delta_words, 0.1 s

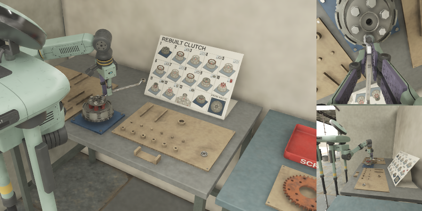R -193 732 1279, 2 98 17, -56 -13 82, 10. Base. Camera 856, 1 53 85, 100 -3 0

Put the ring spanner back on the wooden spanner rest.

R right 4 up 13 near 9 cw 2 close 10 B500500500
